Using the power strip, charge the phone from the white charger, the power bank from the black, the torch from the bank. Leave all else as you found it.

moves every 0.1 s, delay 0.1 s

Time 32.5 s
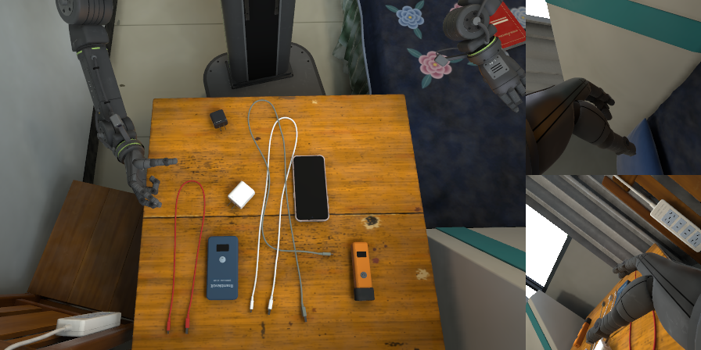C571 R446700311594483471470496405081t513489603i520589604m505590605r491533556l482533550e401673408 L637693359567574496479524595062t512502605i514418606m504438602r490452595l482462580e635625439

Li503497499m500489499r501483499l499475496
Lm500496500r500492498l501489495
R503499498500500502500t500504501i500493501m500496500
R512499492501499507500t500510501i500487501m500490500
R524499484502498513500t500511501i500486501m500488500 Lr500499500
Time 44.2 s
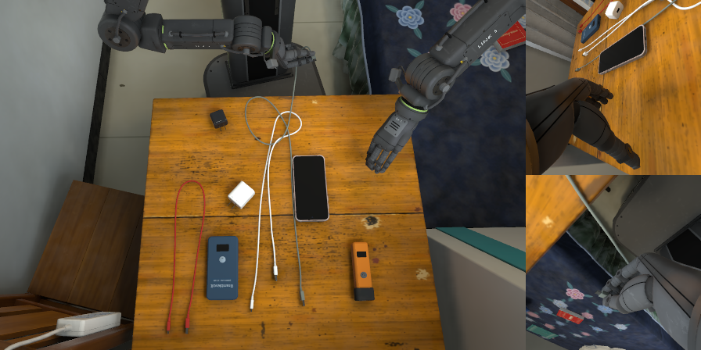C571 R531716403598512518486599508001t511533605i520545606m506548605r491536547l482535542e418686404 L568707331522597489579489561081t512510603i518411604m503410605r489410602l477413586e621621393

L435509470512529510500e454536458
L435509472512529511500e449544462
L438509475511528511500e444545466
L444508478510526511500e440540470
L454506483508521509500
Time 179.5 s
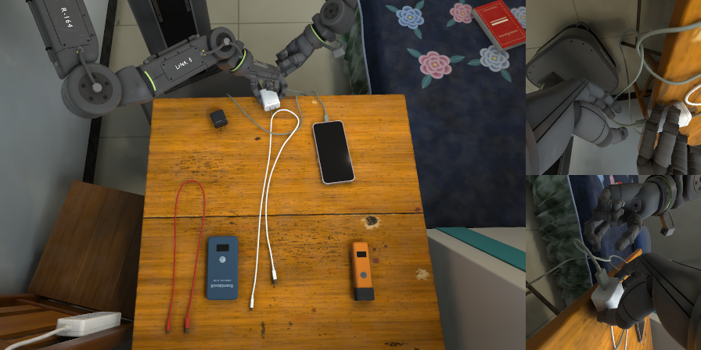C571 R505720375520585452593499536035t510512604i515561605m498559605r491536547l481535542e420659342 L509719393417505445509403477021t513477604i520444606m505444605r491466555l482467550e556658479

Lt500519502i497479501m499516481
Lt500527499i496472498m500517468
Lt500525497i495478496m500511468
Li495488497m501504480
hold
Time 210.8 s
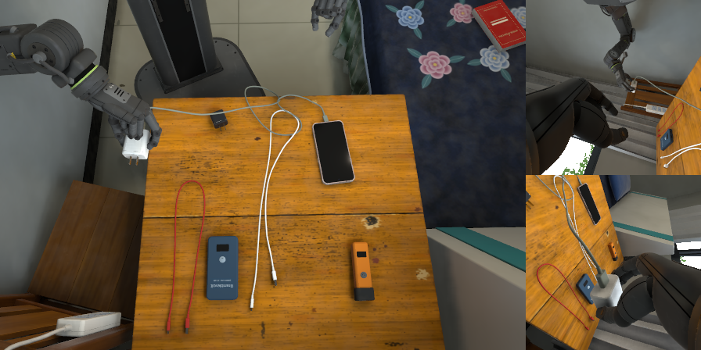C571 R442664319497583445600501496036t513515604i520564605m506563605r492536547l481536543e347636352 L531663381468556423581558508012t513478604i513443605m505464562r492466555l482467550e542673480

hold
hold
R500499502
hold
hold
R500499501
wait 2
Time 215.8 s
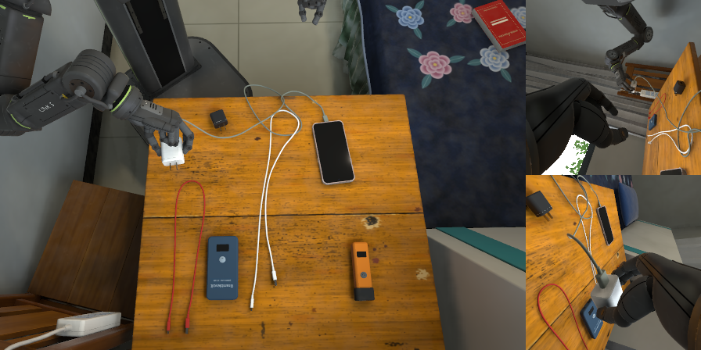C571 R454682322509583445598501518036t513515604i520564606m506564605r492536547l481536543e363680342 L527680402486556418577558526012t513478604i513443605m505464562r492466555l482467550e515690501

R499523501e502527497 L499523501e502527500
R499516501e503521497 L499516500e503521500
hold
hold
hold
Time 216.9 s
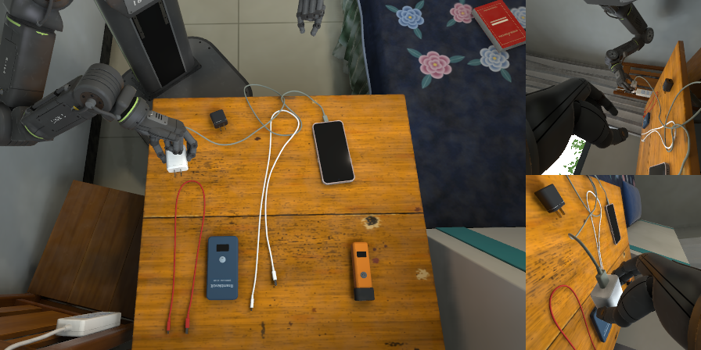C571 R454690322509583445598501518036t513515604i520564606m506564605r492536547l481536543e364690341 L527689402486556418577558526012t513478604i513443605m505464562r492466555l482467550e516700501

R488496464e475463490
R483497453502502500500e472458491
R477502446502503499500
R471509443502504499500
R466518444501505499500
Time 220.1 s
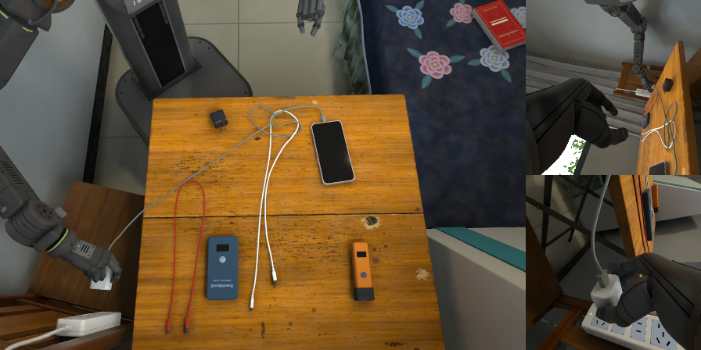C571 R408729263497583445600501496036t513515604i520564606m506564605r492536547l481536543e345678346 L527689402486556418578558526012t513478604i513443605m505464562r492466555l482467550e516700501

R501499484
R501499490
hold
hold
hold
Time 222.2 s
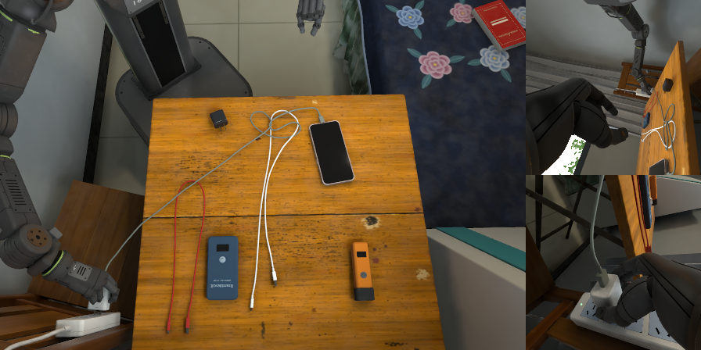C571 R408729253498584446600500497036t514515604i521564606m506563605r492536547l481536543e354682342 L527689402486556418577558526012t513478604i513443605m505464562r492466555l482467550e516700501

hold
hold
R499499497t502538485i497480495m498481493
R499499496t502540483i497479494m498480492
R499499495
R499499494
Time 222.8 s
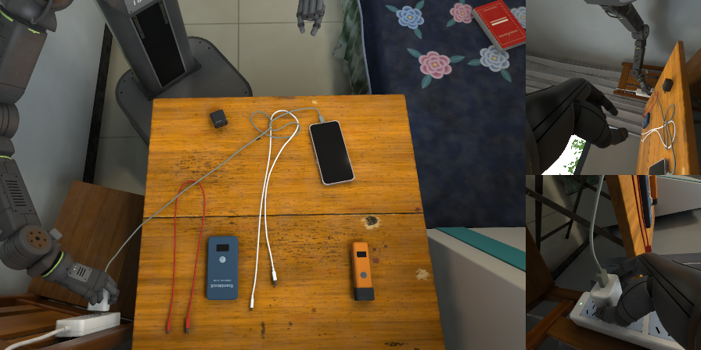C571 R408729253498584446600500497036t514515604i521564605m505563605r492536547l481536543e355682341 L527689402486556418577558526012t513478604i513443605m505464562r492466555l482467550e516700501

R499500492499499500500
R499500491
R499500491
R500499492500499500500
R500499494
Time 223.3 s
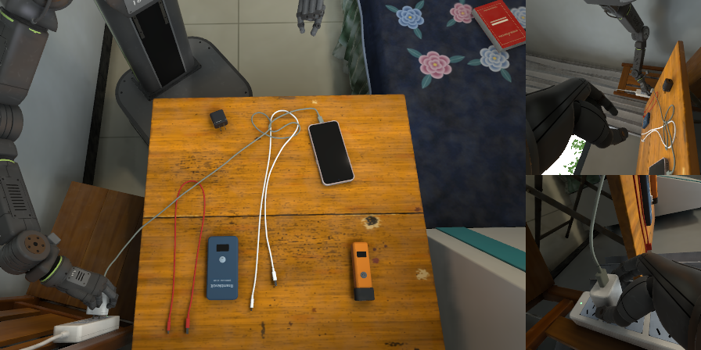C571 R408729250499584446600500498035t514515604i520564605m504563605r492536547l481536543e357683340 L527689402486556418577558526012t513478604i513443605m505464562r492466555l482467550e516700501

R500499495
hold
hold
hold
Rt500540483m500481493
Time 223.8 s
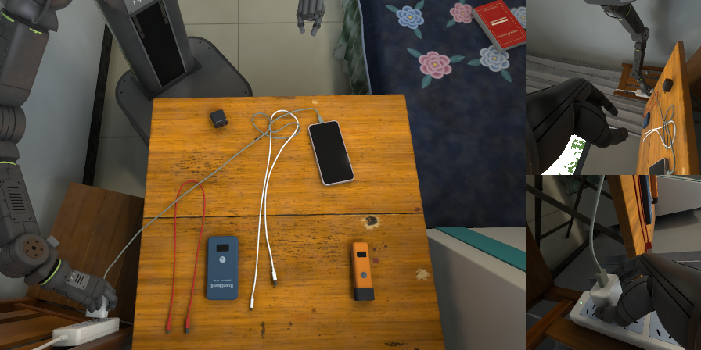C571 R408729249499584446600501499035t515515604i520564605m504563605r492536547l481536543e359683339 L527689402486556418577558526012t513478604i513443605m505464562r492466555l482467550e516700501

hold
hold
R500500497
R500500496499499500500
R500500494
R500499493500498499500
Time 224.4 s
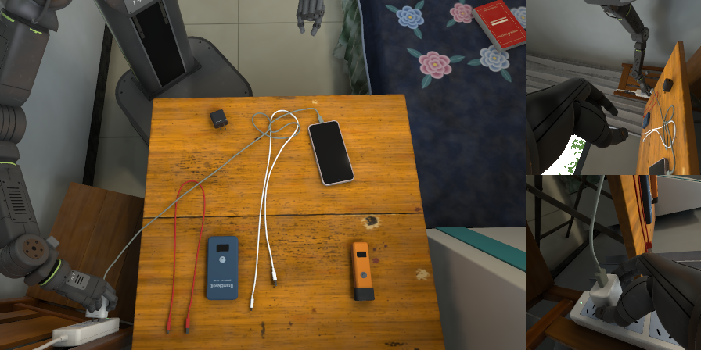C571 R408729249499584446600501499036t514515604i520563605m505563605r492536547l481536543e359683339 L527689402486556418577558526012t513478604i513443605m505464562r492466555l482467550e516700501

R500499493
R500499492500498500500
R500500493t499540483
R500500493500499500500
R500500493t502540483
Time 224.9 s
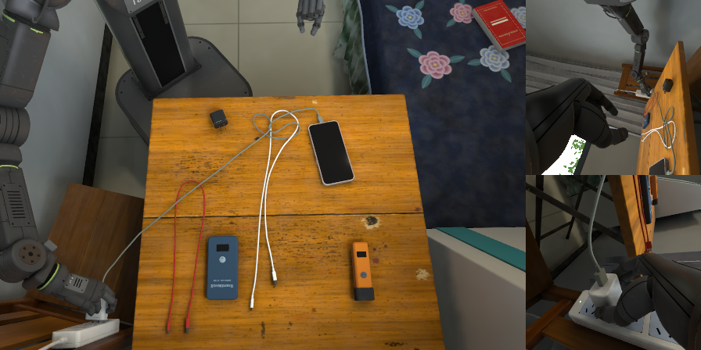C571 R407729248500584446600501501035t515515604i521563605m506563605r492536547l481536543e362683338 L527689402486556418578558526012t513478604i513443605m505464562r492466555l482467550e516700501

hold
hold
hold
R499500494501499499500
R499499492503498499500
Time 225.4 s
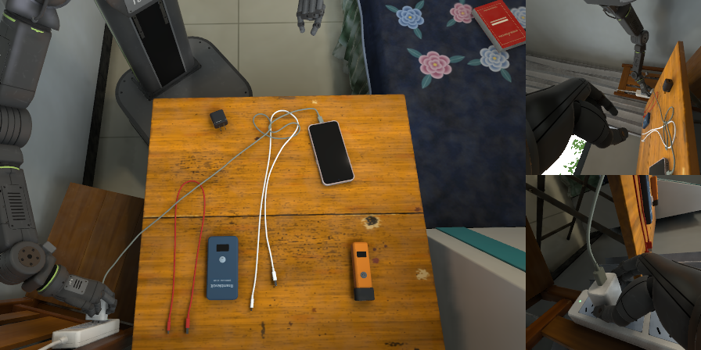C571 R408729247501585447600501502035t517515604i521563605m506562605r492536547l481536543e363683337 L527689402486555418577558526012t513478604i513443605m505464562r492466555l482467550e516700501

R499499491504497499500
R499499490505497500500
R499499490505497500500
R499499490504497500500
hold
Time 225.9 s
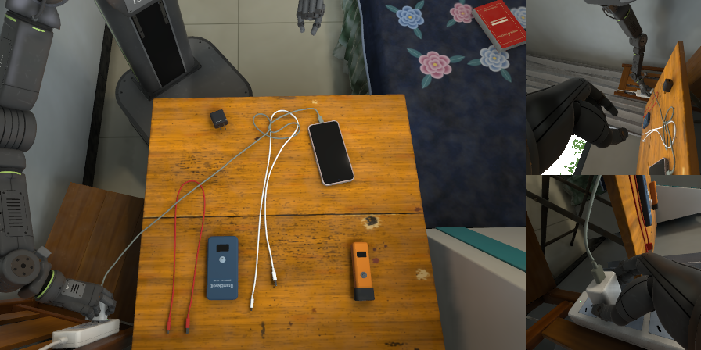C571 R407729246503588452600500506035t520515604i522564605m506562604r492536547l481536543e368681334 L527689402486555418577558526012t513478604i513443605m505464562r492466555l482467550e516700501

hold
hold
hold
hold
Rt498546476i495473491m499477490
R500501493499501500500t499548474i495472491m498476490
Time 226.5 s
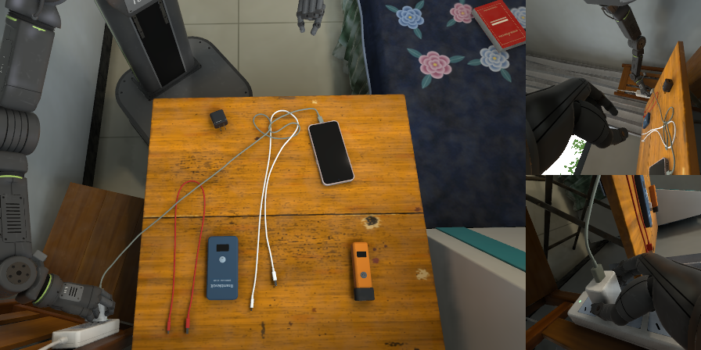C571 R407728246504589455600500509035t522516604i522564605m506562604r492536547l481536543e370680332 L527689402486555418577558526012t513478604i513443605m505464562r492466555l482467550e516700501

R500501493499501501500
R500501493
R499500492498501502500
R499500491
R499500491498501502500
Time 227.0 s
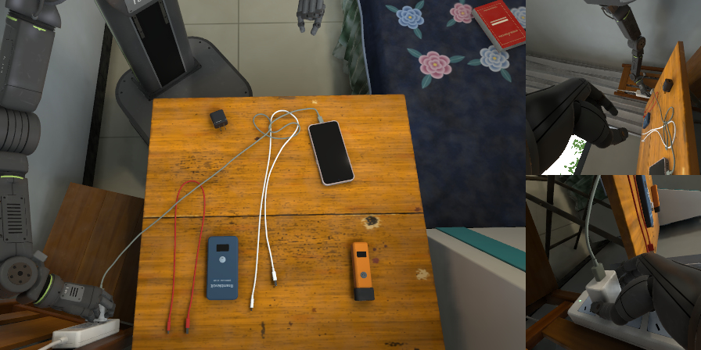C571 R407728246503589455599502510034t523517604i520565605m502562604r492536547l481536543e371680332 L527689402486555418577558526012t513478604i513443605m505464562r492466555l482467550e516700501

R499500491
R499501491498502501500
hold
hold
hold
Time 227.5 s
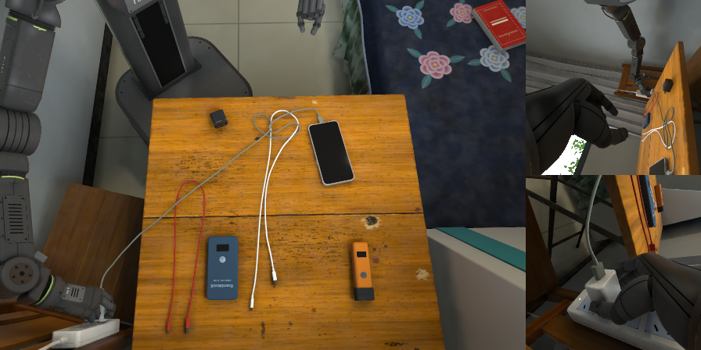C571 R407728245501589454599505511033t525517604i520565605m502561604r492536547l481536543e371679331 L527689402486555418577558526012t513478604i513443605m505464562r492466555l482467550e516700501

R498501492497501500500
R498501492496500501500
R497501492495499502500
R497501492495499502500
R497501492494498502500
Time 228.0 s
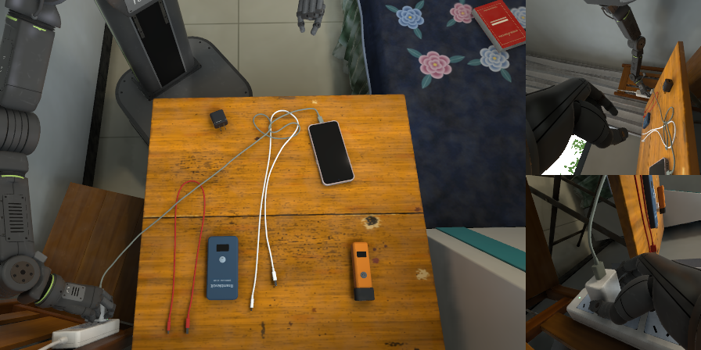C571 R407728245500587451599507513033t526517603i520565605m502561604r492536547l481536543e371679332 L527689402486555418577558526012t513478604i513443605m505464562r492466555l482467550e516700501

R497501492494498502500
R496501492494498501500
R496501492495499501500
hold
hold
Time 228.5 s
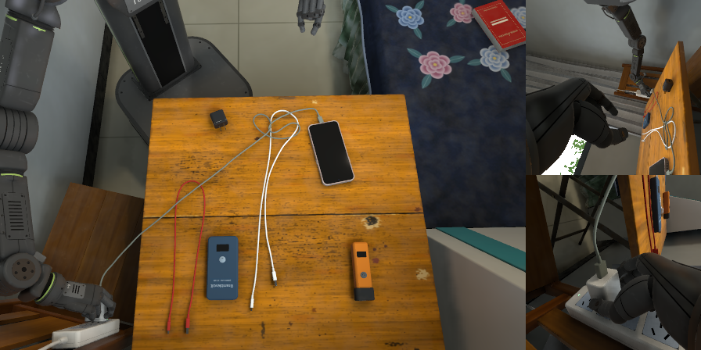C571 R407728245501585447598510517033t527518603i519566605m502562604r492536547l481536543e369680333 L527689402486555418577558526012t513478604i513443605m505464562r492466555l482467550e516700501

hold
hold
hold
R496500491498501501500
hold
R495500491498500501500
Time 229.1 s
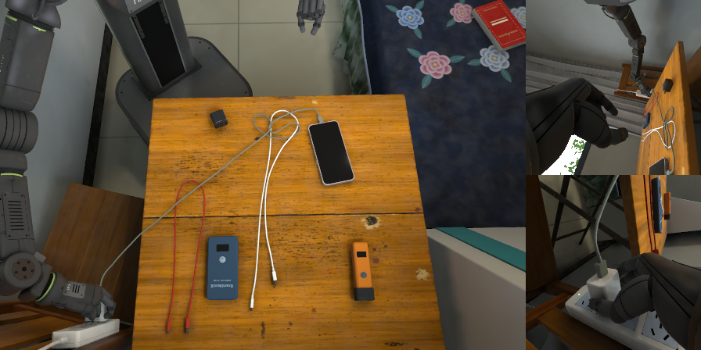C571 R407728245501584446598510518032t527519603i519566605m502562604r492536547l481536543e369680333 L527689402486555418577558526012t513478604i513443605m505464562r492466555l482467550e516700501

R495500492499500501500
R494500493499500501500
R494500493499500502500
hold
hold
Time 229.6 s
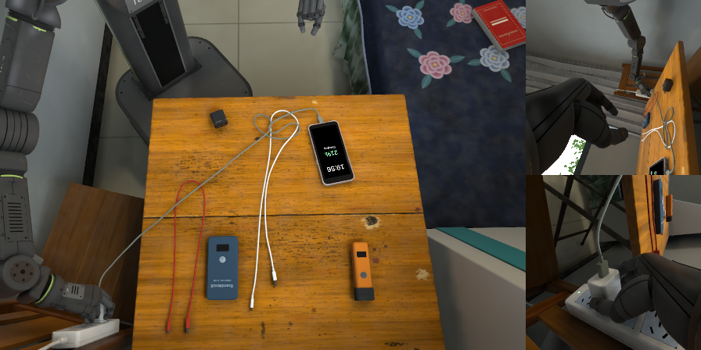C571 R407728244501584446597512520032t527520603i519567605m501562605r492536547l481536543e370679332 L527689402486555418577558526012t513478604i513443605m505464562r492466555l482467550e516700501

R495500493
hold
hold
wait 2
R495501492
hold
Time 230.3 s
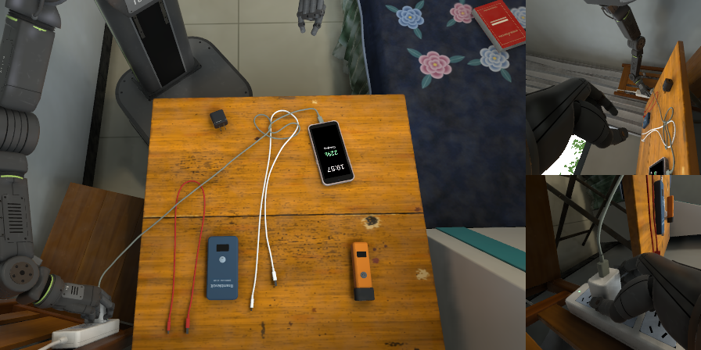C571 R406728244500584446597513521032t527521603i519568605m501563605r492536547l481536543e370679332 L527689402486555418577558526012t513478604i513443605m505464562r492466555l482467550e516700501

hold
R495501492
R495501491
hold
hold
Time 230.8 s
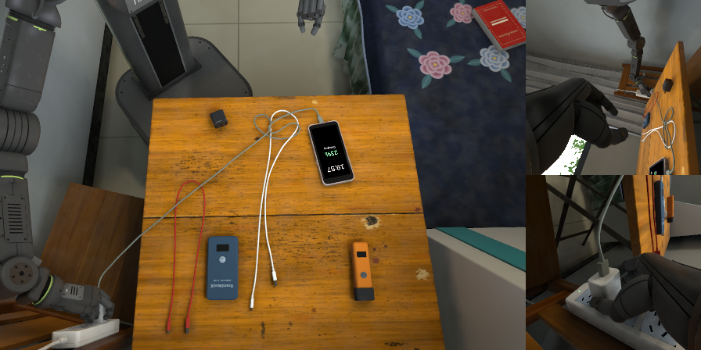C571 R406728244501584446597513521032t527521603i519568605m501564605r492536547l481536543e371679331 L527689402486555418577558526012t513478604i513443605m505464562r492466555l482467550e516700501

hold
hold
R496501493t492537481i499471492m503477491
R498501495t491533486i499474494m503480493
R499501497t491530488i498476495m502481494
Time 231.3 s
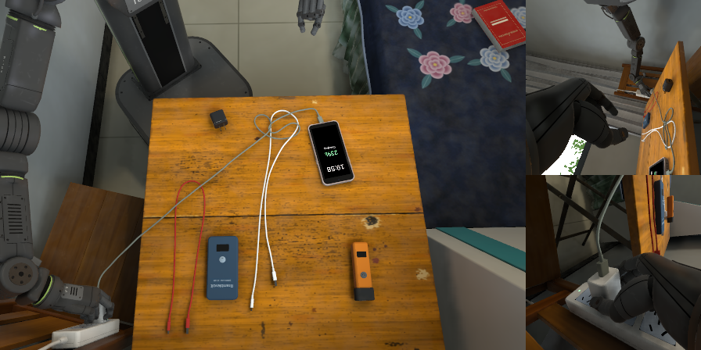C571 R406728244501584446597513521033t527521603i520568605m504564605r492536547l481536543e371679331 L527689402486555418577558526012t513478604i513443605m505464562r492466555l482467550e516700501

R501501500t490528489i498477495m500482494
R501501502t490527491i498478496m500483495
R501500505t491526491i498480496m501484495
R501500507t491526492i498481497m501486496
R501499509i499483497
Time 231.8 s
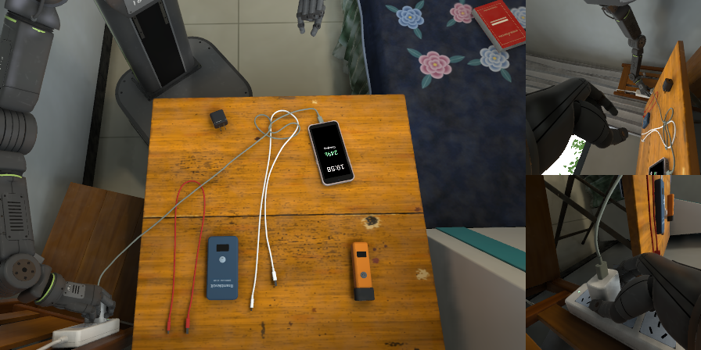C571 R407728245500584445597513520034t526518604i520567605m504563605r492536547l481536543e369680333 L527689402486556418577558526012t513478604i513443605m505464562r492466555l482467550e516700501

R501499508t492526492m500487496
R501499507t492525492
R501499506
R501499504
hold
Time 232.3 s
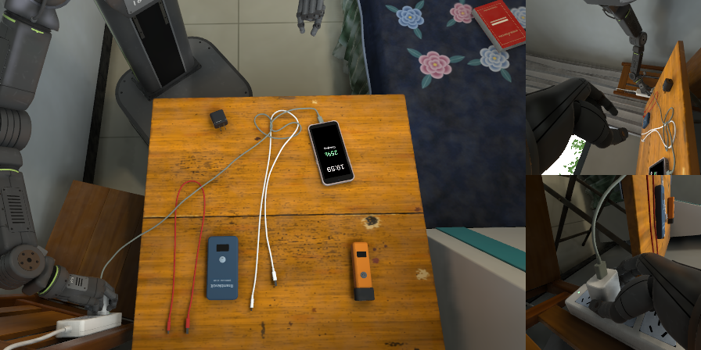C571 R408728248499584445597513519034t526518604i521567605m504563605r492536547l481536543e364681335 L527689402486556418577558526012t513478604i513443605m505464562r492466555l482467550e516700501

hold
R500498501
hold
hold
hold
Rt496513497i499492499m500494498
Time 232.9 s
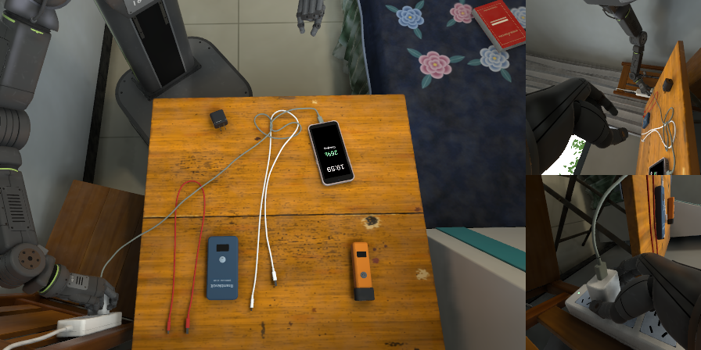C571 R408728249499584445597513519035t525517604i521566605m504563605r492536547l481536543e363681336 L527689402486556418578558526012t513478604i513443605m505464562r492466555l482467550e516700501

Rt499500500i500499500m500499500
Rt500499500i500501500m500501500
Rt499499500i500502500m500502500
Rt499499500i500502500m500502500
Rt499498500i500503500m500503500
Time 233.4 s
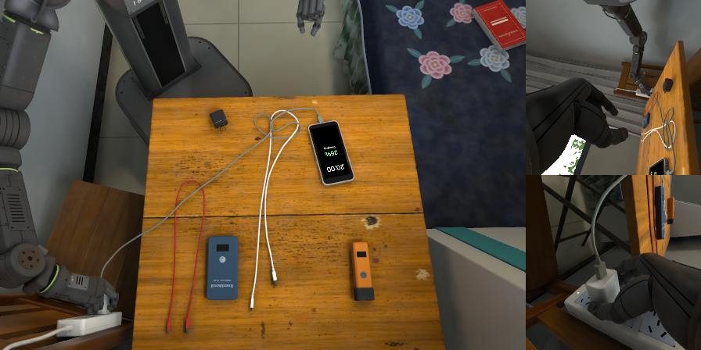C571 R408728249499584445597513519039t526515604i521568605m504565605r492536547l481536543e363681335 L527689402486556418577558526012t513478604i513443605m505464562r492466555l482467550e516700501

Rt495490500i500507500m500508500r500499503l500499503
Rt492488501i500509500m501510500
Rt491491501i499506500m501507500r500498506
Rt493496500i499501500l501499504
Rt495499500r500500503l501499503
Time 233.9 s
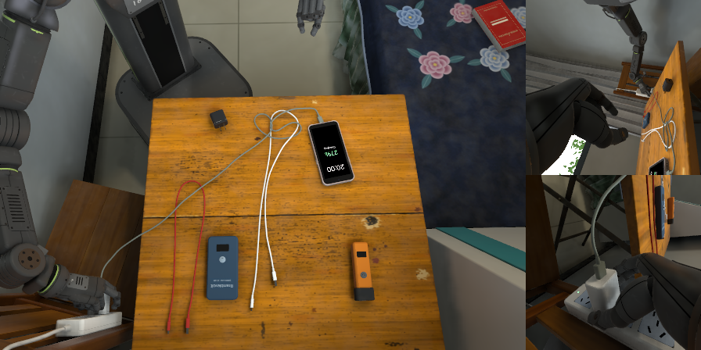C571 R408728249499584445597514519060t518504605i520577605m505575605r492535551l481535545e363681335 L527689402486556418577558526012t513478604i513443605m505464562r492466555l482467550e516700501

Ri500498500r500500502
Rt498500500r500500502l500500501
Rl500500501
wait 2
R500490506l500500501
R500479512
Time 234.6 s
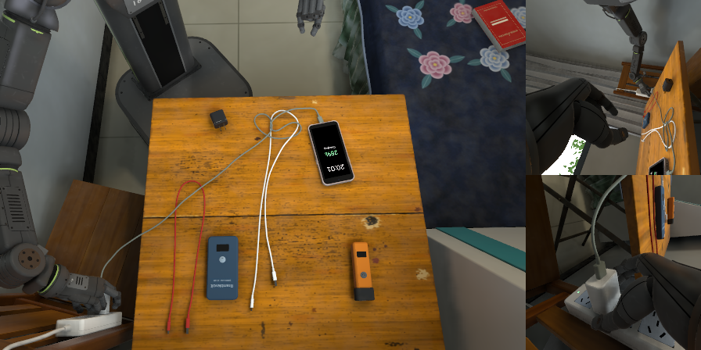C571 R408728249499584445597514519060t513503605i520576605m505575605r492534555l482534549e363681335 L527689402486556418578558526012t513478604i513443605m505464562r492466555l482467550e516700501

R500466520l500499501
R500456528
R501449534
R501446539e458459513
R501449541
